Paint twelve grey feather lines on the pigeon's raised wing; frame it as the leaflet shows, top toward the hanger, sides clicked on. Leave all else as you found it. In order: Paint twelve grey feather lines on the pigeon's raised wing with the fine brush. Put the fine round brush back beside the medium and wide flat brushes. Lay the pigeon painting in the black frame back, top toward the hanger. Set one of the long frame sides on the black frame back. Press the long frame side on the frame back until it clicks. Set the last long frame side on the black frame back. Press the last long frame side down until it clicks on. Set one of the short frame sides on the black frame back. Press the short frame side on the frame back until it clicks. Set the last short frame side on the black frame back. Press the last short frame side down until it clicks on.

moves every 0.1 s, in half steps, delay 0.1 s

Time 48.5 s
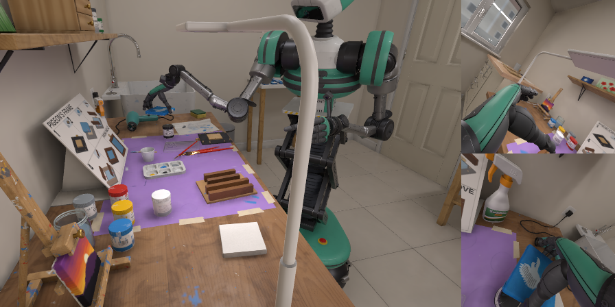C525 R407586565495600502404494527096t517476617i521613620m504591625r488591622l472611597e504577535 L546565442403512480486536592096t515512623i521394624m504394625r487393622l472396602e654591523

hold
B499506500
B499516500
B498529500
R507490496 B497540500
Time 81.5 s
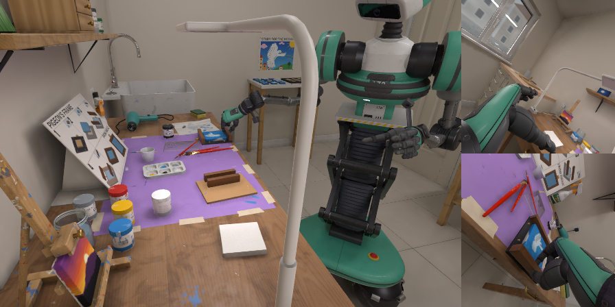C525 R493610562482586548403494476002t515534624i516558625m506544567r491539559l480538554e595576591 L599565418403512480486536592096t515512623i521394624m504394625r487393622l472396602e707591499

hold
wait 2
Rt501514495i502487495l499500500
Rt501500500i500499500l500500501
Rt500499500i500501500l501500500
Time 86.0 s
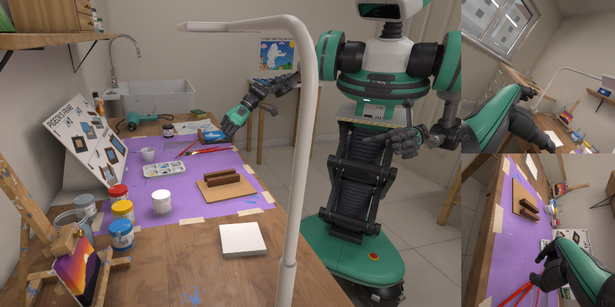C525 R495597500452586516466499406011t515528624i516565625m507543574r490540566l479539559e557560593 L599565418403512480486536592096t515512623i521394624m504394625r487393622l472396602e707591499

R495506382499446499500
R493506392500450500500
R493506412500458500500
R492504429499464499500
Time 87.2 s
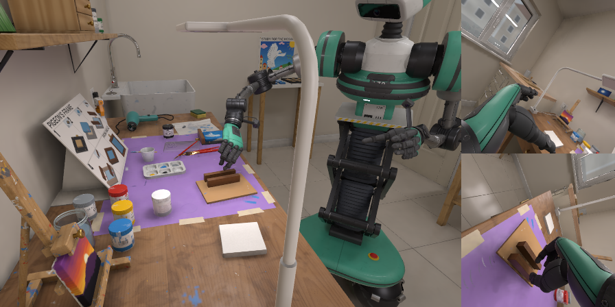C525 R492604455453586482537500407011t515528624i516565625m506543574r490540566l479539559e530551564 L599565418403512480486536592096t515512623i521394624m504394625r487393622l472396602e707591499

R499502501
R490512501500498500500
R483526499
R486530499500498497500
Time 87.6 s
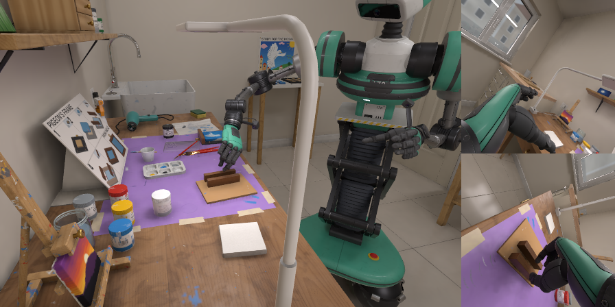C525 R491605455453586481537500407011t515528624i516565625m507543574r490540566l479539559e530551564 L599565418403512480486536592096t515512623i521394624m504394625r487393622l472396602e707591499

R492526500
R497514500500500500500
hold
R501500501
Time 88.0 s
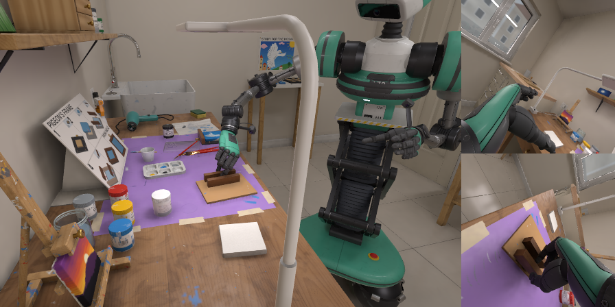C525 R490610455454587481538500407011t515528624i516565625m507543574r490540566l479539559e531554562 L599565418403512480486536592096t515512623i521394624m504394625r487393622l472396602e707591499

hold
Rt500502500i499500500
Rt500505500i500497500
hold
Rt500504500
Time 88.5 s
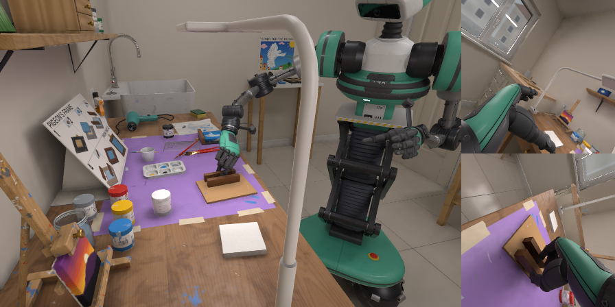C525 R490610455454587481538500407008t515531624i515564625m507543574r490540566l479539559e531554562 L599565418403512480486536592096t515512623i521394624m504394625r487393622l472396602e707591499

Rt500504500i500497500
hold
Rt500500499i500501500
Rt501510497i501491497m500500499r500500499l500501499
Rt502520492i503481492m500500497r500500497l501500498
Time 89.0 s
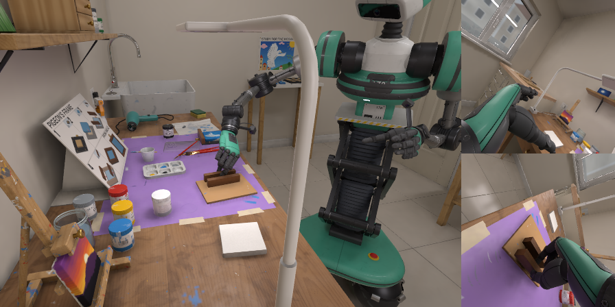C525 R490610455454587481538500407005t515533624i515563625m507543574r490540566l479539559e531554562 L599565418403512480486536592096t515512623i521394624m504394625r487393622l472396602e707591499

Rt503526489i505474489l501500497
Rm500500497r500500497l501500497
Rt503524490m500500497r500500497
Rm500500497r500500497l501500498
Rm500500497r500500497l500500498
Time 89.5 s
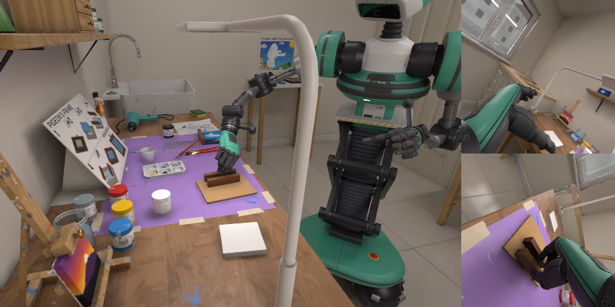C525 R490610455454587481538500407001t515536623i516560625m507543570r490540562l479539556e531554562 L599565418403512480486536592096t515512623i521394624m504394625r487393622l472396602e707591499

Rm500500497r500500497l500500498
Rl501499500
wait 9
R500470503
R500442508
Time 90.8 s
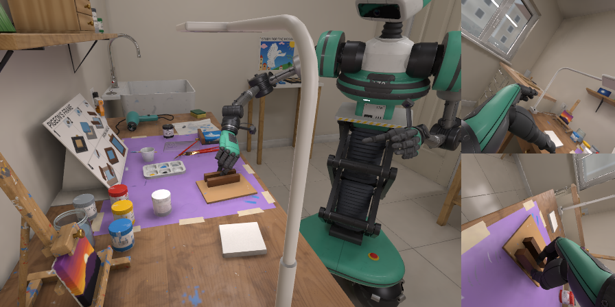C525 R490610455454587481538500407002t515536623i516560625m507544567r491540559l480538554e531554562 L599565418403512480486536592096t515512623i521394624m504394625r487393622l472396602e707591499

R496442528
R495462551499502499500
R490472563e488398552
R498478551e479356527
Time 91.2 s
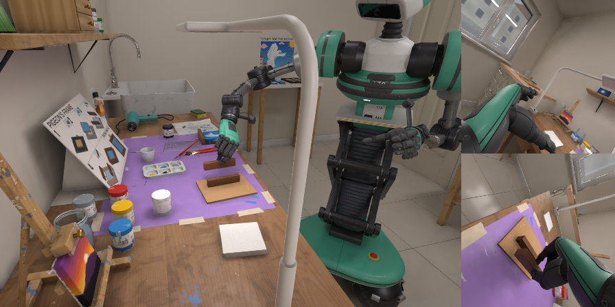C525 R489600461454587481537500407002t515536623i516560625m507544567r491540559l480538554e529545569 L599565418403512480486536592096t515512623i521394624m504394625r487393622l472396602e707591499

R499486544e480344499
R492492545500502500500e494378497 Le498498504
R491498546
R492498545
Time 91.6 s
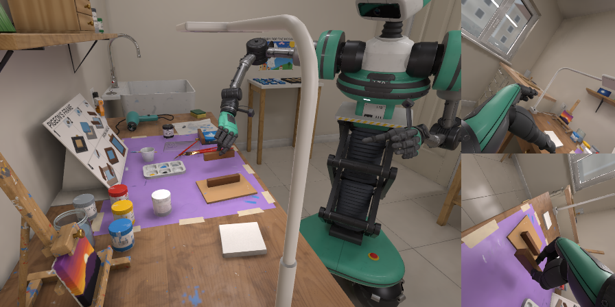C525 R488597471454587481537499407002t515536623i516560625m507544567r491540559l480538554e526516571 L599565418403512480486536592096t515512623i521394624m504394625r487393622l472396602e707591499

R494496544500502500500
R495494548
R491494565499502499500
R489494583499502499500
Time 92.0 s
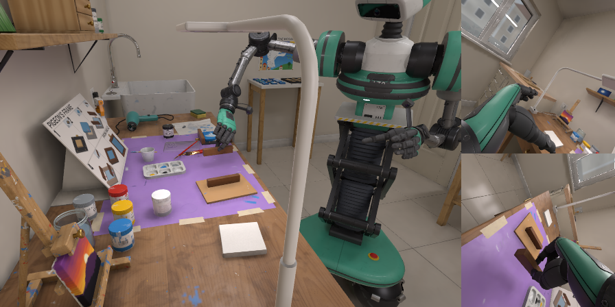C525 R486596480453586481536499407002t515536623i516560625m507544567r491540559l480538554e528508575 L599565418403512480486536592096t515512623i521394624m504394625r487393622l472396602e707591499

R487494599499502499500
R485494614499504499500
R485496625e561504572
R483498629500504500500e566524575
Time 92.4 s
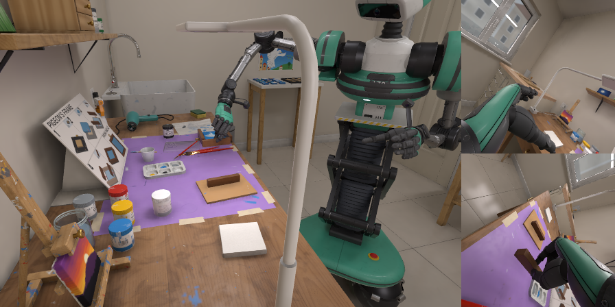C525 R483595500453586481534498406002t515536623i516560625m507544567r491540559l480538554e536506587 L599565418403512480486536592096t515512623i521394624m504394625r487393622l472396602e707591499

R483502629500504500500e572540573
R483504629499504499500e568552562
R484508631499504499500e566556551
R484506628499504499500e562554541
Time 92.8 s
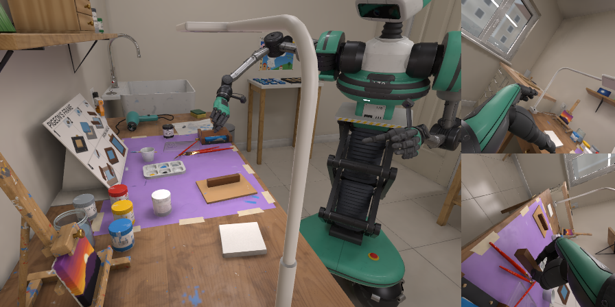C525 R480595527453586482531497405002t515536623i516560625m507544567r491540559l480538554e551514602 L599565418403512480486536592096t515512623i521394624m504394625r487393622l472396602e707591499

R483510627e548544526
R483508624500504500500e535528517
R484510615500504500500
R486508600499504499500
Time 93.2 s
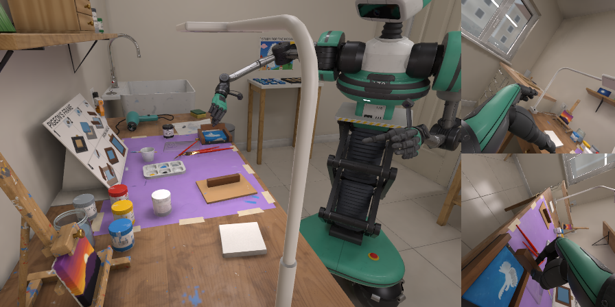C525 R476597553453586482529495404002t515536623i516560625m507544567r491540559l480538554e561523608 L599565418403512480486536592096t515512623i521394624m504394625r487393622l472396602e707591499

R489514580
R490516560500502500500e504526499
R494516541e504528499
R496508520 Le501500499
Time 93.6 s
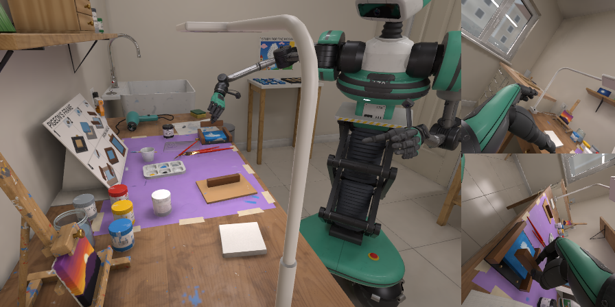C525 R473600571453586482527494404002t515536623i516560625m507544567r491540559l480538554e563528609 L599565418403512480486536592096t515512623i521394624m504394625r487393622l472396602e707591499

R500502506
hold
hold
hold
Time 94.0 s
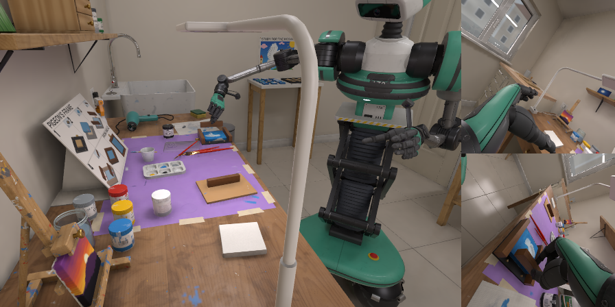C525 R473601573453586482527494404002t515536623i516560625m507544567r491540559l480538554e563530609 L599565418403512480486536592096t515512623i521394624m504394625r487393622l472396602e707591499

R501502507506502500500
R501506510510502502500
R501508507507500505500
R500508503501500507500
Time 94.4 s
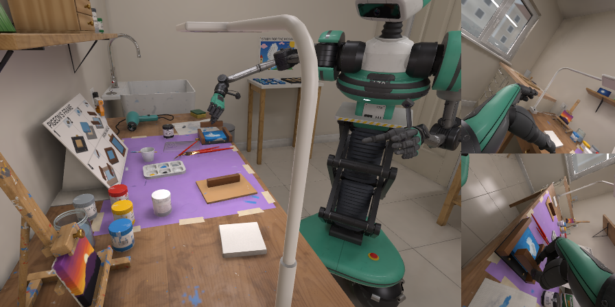C525 R473602575453587485526498403002t515536623i516560625m507544567r491540559l480538554e563529609 L599565418403512480486536592096t515512623i521394624m504394625r487393622l472396602e707591499

R500506500500500506500
R500506500500500503500
R500506500500500503500
R501506501
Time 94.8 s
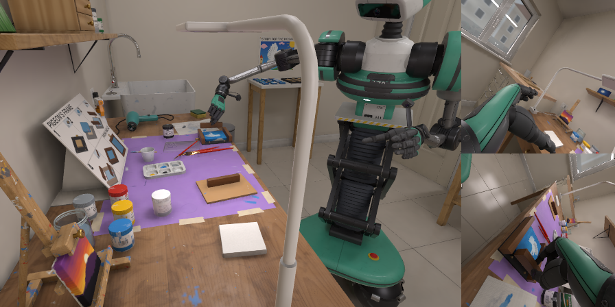C525 R473603575449585486526500404002t515536623i516560625m507544567r491540559l480538554e564530609 L599565418403512480486536592096t515512623i521394624m504394625r487393622l472396602e707591499

R503504500
R504502502
hold
R503500500500500497500
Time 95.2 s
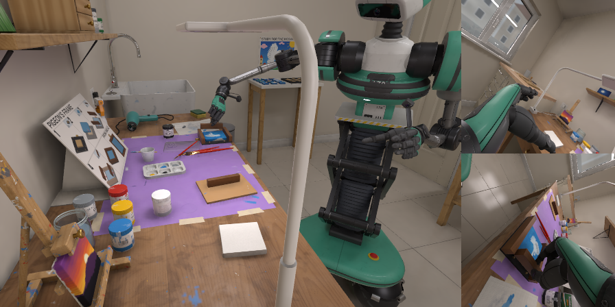C525 R473604575449585486526500403002t515536623i516560625m507544567r491540559l480538554e565531609 L599565418403512480486536592096t515512623i521394624m504394625r487393622l472396602e707591499

R501500499500500494500
R499502499502502493500
R499506499502502493500
R500508500
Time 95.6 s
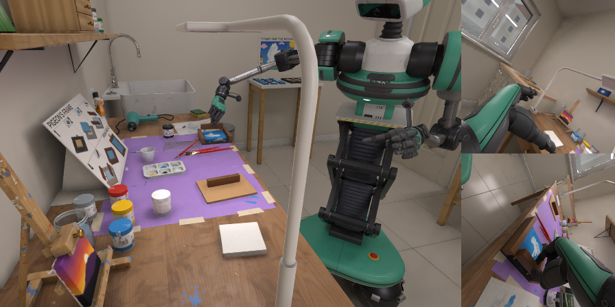C525 R473605575451586486526499403002t515536623i516560625m507544567r491540559l480538554e564530609 L599565418403512480486536592096t515512623i521394624m504394625r487393622l472396602e707591499

R500514500
R500518500
R500512500
hold
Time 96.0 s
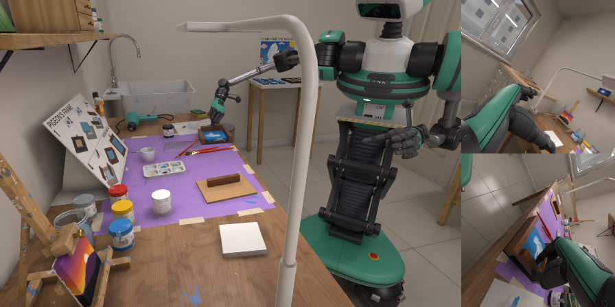C525 R473607575453587487525499403002t515536623i516560625m507544567r491540559l480538554e562531608 L599565418403512480486536592096t515512623i521394624m504394625r487393622l472396602e707591499

hold
R500500500
R499504501
R499506501
R500506500
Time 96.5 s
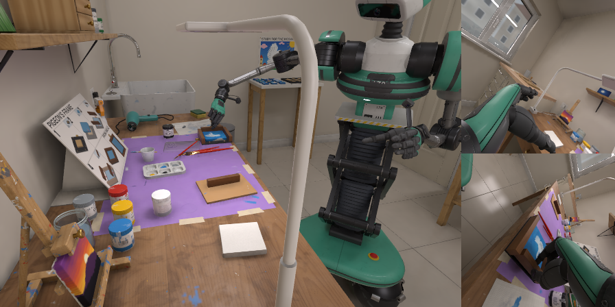C525 R473608575453587487525499403002t515536623i516560625m507544567r491540559l480538554e562532608 L599565418403512480486536592096t515512623i521394624m504394625r487393622l472396602e707591499

R501506499
R500506500
R500504500
hold
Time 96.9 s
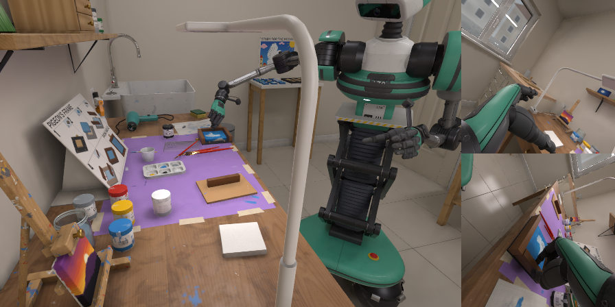C525 R473610575453587487525499403002t515536623i516560625m507544567r491540559l480538554e562533608 L599565418403512480486536592096t515512623i521394624m504394625r487393622l472396602e707591499

hold
hold
Rt501513496i502487496l499500500
Rt501500500i500499500l500500501
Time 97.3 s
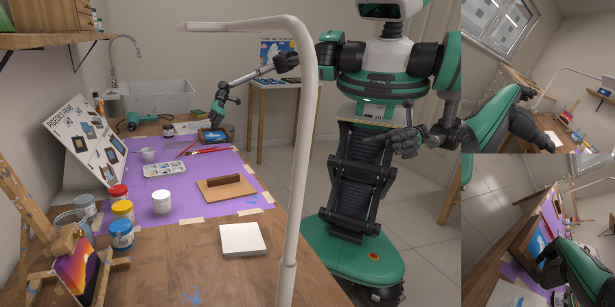C525 R473610575453587487525499403002t515536623i516560625m507544567r491540559l480538554e562533608 L599565418403512480486536592096t515512623i521394624m504394625r487393622l472396602e707591499

Rt500499500i500501500l501500500
Rt500498500i500501500l501500500
Rt500499500i500502500
Rt500498500i500502500
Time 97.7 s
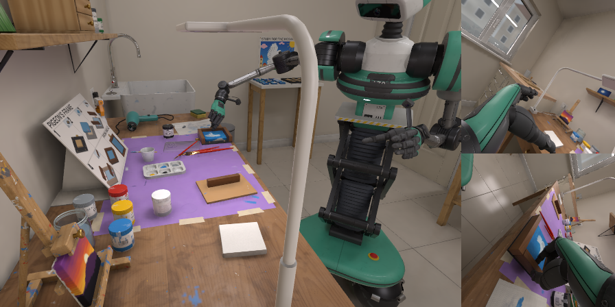C525 R473610575453587487525499403005t515533624i515562625m507544567r491540559l480538554e562533608 L599565418403512480486536592096t515512623i521394624m504394625r487393622l472396602e707591499

hold
Ri500502500
hold
R500500500
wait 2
R498492504
R498478513i500501500
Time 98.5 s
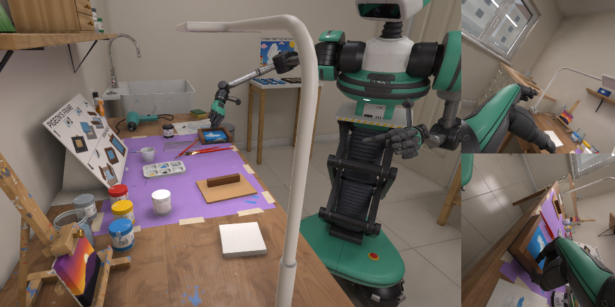C525 R473610575453587487525499403008t515531624i516564625m507543566r491540559l479538554e562533608 L599565418403512480486536592096t515512623i521394624m504394625r487393622l472396602e707591499

R498476518t500498500m500500502r500500502l500500501
R498488521i499499500
R496506520t500497500m500501504l500500503
R497516511i500500501m500501504r500500502
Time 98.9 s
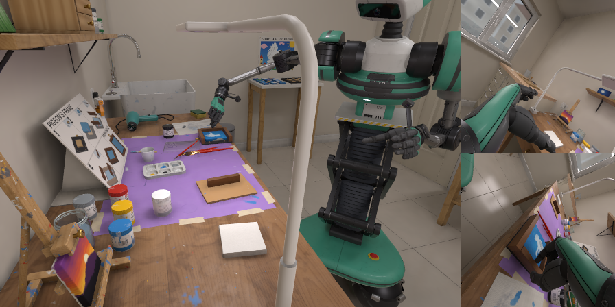C525 R473607578453587487525499403009t515530624i515565625m507543568r491540560l479538555e562532608 L599565418403512480486536592096t515512623i521394624m504394625r487393622l472396602e707591499

R498522507l500501503
R498530507r500500502
R497534508503500500500m499500502r500500502
hold
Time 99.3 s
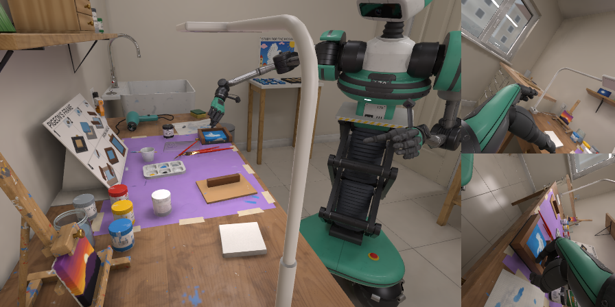C525 R473608580452586485525498403012t515528624i515566625m507544571r491540562l479539558e562534607 L600565417403512480485535592096t515512623i521394624m504394625r487393622l472396602e707591499

Rr500500502
Rm500499501
hold
R497522506i501499500
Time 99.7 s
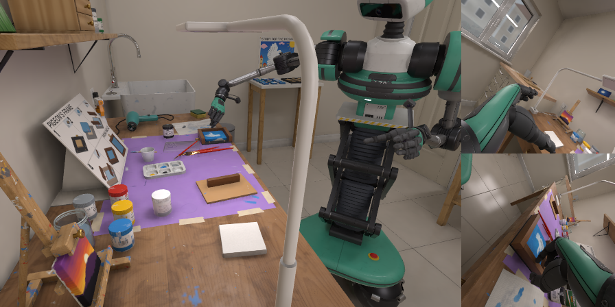C525 R473608580451586484526497403012t515528624i515566625m506544573r491540565l479539559e562535607 L600565417403512480485535592096t515512623i521394624m504394625r487393622l472396602e707591499

R497504500
R499482487
R504460469
R511450441r499500501
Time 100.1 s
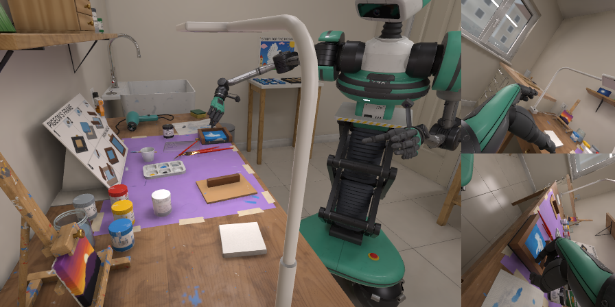C525 R472606578452587486525499403011t515528624i516565625m506543574r491540565l479539559e563533608 L599565418403512480486536592096t515512623i521394624m504394625r487393622l472396602e707591499

R518458410503498500500i499500500l500500501
R519472388500496500500
R520484376500494500500
R520490373m500501501
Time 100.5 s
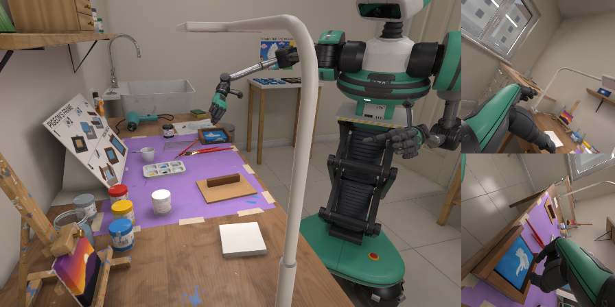C525 R476598559452587486527500404011t515528624i515566625m506543574r490540566l479539559e564527610 L599565418403512480486536592096t515512623i521394624m504394625r487393622l472396602e707591499

R520492373500496500500e465472486
R521492375
R521494375500496500500
R521496375500496500500
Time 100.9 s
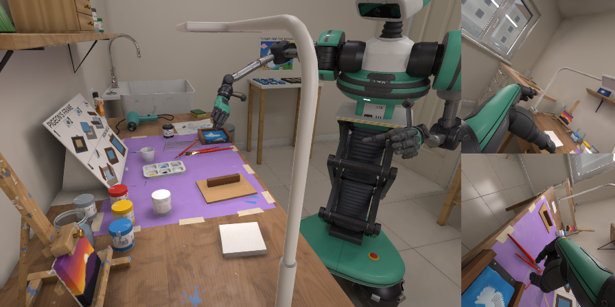C525 R481596533453587486529500404012t515528624i515566625m506544574r490540566l479539560e558521607 L599565418403512480486536592096t515512623i521394624m504394625r487393622l472396602e707591499

R521496375500496500500
R521498375500496500500
R521500375
R521502375499496501500
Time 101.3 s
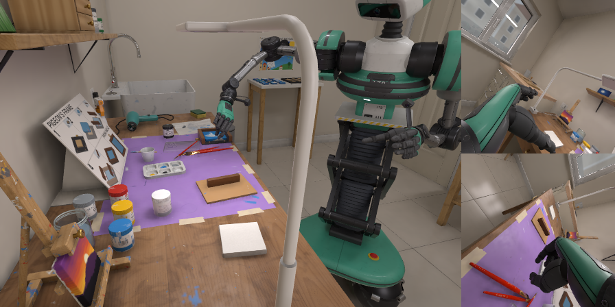C525 R485596507453587485532500405012t515528624i515566625m506544574r490540566l479539560e545517598 L599565418403512480486536592096t515512623i521394624m504394625r487393622l472396602e707591499

R523504374
R521504375500496500500
R521506375
R520506376499498501500
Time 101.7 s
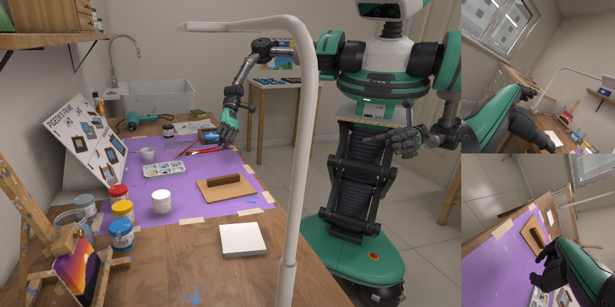C525 R490597480454587483535500406012t515528624i515566625m506544574r490540566l479539560e532518583 L599565418403512480485536592096t515512623i521394624m504394625r487393622l472396602e707591499

R521506381499498501500
R516506393500498503500
R512510413501498501500
R509518432
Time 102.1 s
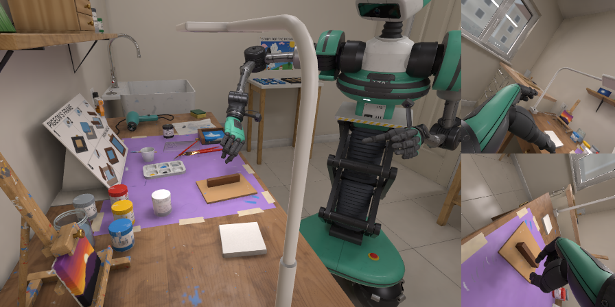C525 R494599457453587482536500407012t515528624i515566625m506544574r490540566l479539560e524526566 L599565418403512480486536592096t515512623i521394624m504394625r487393622l472396602e707591499

R508524449
R507522466499498501500
hold
R500502497
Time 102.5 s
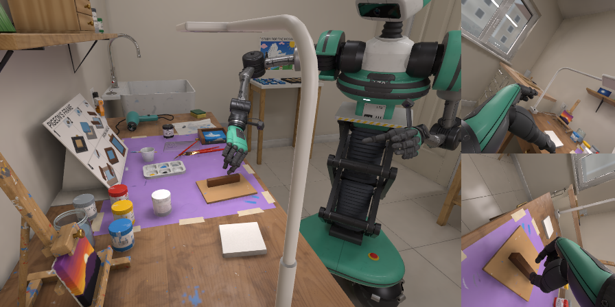C525 R496603447454587482538500407012t515528624i515566625m506544574r490540566l479539560e521531555 L599565418403512480486536592096t515512623i521394624m504394625r487393622l472396602e707591499

hold
hold
R490514495
R482528492
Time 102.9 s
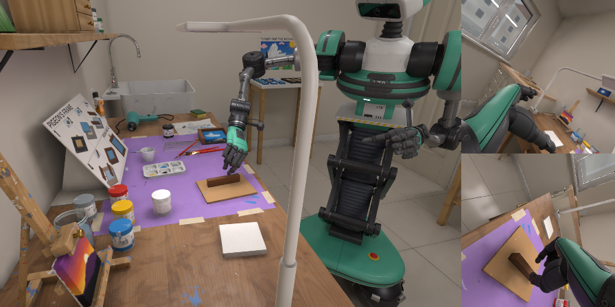C525 R496604447453587481538500407012t515528624i515566625m506544574r490540566l479539560e521531555 L599565418403512480486536592096t515512623i521394624m504394625r487393622l472396602e707591499

R483534494
R492528497
R499516501
hold
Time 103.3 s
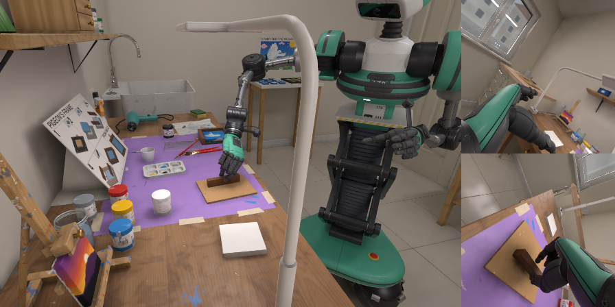C525 R493610446454587481538500407012t515528624i515566625m506544574r490540566l479539560e521533552 L599565418403512480486536592096t515512623i521394624m504394625r487393622l472396602e707591499

hold
hold
Rt500501501i500497500
Rt500503501i500495500
Rt501504500i501495500
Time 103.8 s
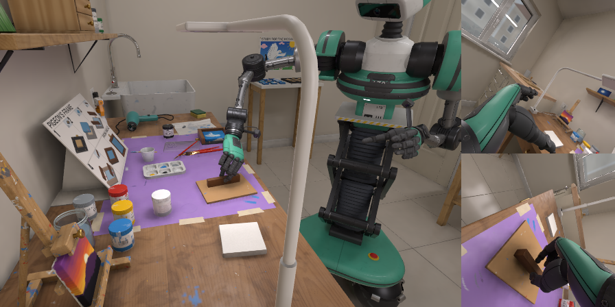C525 R493610446453587481538500407011t515529624i515564626m506544574r490540566l479539560e521534552 L599565418403512480486536592096t515512623i521394624m504394625r487393622l472396602e707591499

Rt501506500i501494500
Rt500505500i501494500
Rt500501500i500498500
Rt501510497i502489496m500500498r500501499l500500499
